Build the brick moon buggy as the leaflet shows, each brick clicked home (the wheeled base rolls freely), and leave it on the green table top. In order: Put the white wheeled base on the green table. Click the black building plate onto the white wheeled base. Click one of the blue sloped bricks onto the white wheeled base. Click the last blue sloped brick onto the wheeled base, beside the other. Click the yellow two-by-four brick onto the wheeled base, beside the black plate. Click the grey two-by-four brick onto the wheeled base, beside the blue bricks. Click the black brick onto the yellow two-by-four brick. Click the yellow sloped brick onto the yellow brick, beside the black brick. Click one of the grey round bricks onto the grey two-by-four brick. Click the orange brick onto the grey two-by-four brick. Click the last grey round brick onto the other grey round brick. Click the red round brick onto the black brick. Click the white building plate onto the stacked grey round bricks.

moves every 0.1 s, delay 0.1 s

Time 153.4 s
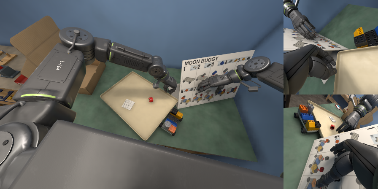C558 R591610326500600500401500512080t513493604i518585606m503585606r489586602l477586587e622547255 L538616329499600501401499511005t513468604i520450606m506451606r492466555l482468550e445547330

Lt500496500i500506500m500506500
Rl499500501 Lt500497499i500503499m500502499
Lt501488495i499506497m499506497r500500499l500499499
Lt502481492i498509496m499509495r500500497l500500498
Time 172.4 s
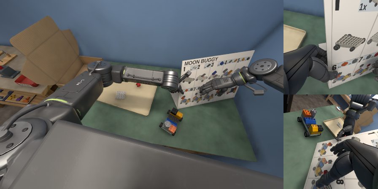C558 R592608321500600500401500512080t513493604i518585606m503585606r489586602l477582589e624546250 L556615329570567476518450415014t513473604i520447605m505446605r492466555l482467550e454573325

Lt500496500i500505500m500504500
Li500505500m500504500
Lt500496500i500505500m500504500
Lt500496500i500505500m500504500
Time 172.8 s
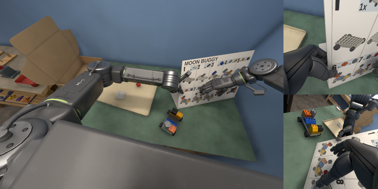C558 R592608321500600500401500512080t513493604i518585606m503585606r489586602l477582589e624546250 L556615329570567476518450415005t513470604i520453606m505451605r492466555l482467550e454573325

Lt500496500i500505500m500504500
Lt500501500i500501499m500504500
Lt500499500i500503499m500501500
Lt500492498i499505498m500501499l500500499
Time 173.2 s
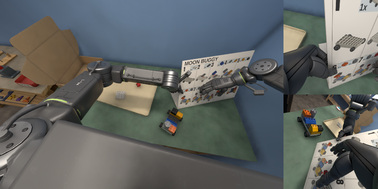C558 R592608321500600500401500512080t513493604i518585606m503585606r489586602l477582589e624546250 L556615329570567476518450415001t513469605i520456606m505455605r492466555l482467550e454573325

Lt501485495i499505498m500504498r500500498l501500498
Lt502481493i498506498m500505497
Lr500500497l501500498
Lt502483493i498506497l500500498
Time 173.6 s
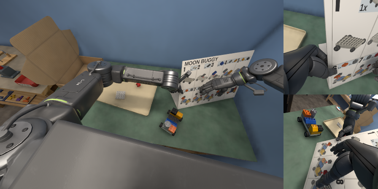C558 R592608321500600500401500512080t513493604i518585606m503585606r489586602l477582589e624546250 L556615329570567476518450415000t513468605i520457606m506456604r492466553l483467548e454573325

Li498507497r500500498l500500498
Lt502485494r500500498l500500498
hold
Lr500500498l500499498
hold
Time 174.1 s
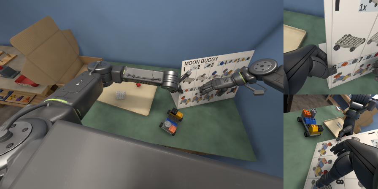C558 R592608321500600500401500512080t513493604i518585606m503585606r489586602l477582589e624546250 L556615329570567476518450415000t513467604i519456606m506456604r492466550l482466545e454573325

L498500501r500500498l500499498
L497500503
L496499507500502500500
L494499510500503500500r499499499l500499499
L492499514500505499500
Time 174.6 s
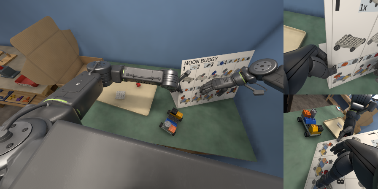C558 R592608321500600500401500512080t513493604i518585606m503585606r489586602l477582589e624546250 L555615331570567475516450415000t513467604i519456606m506456604r492466548l482465543e453573325

L491499516500506499500
L490499519500507500500
L489499521500507500500r500499499
L488499522501507500500
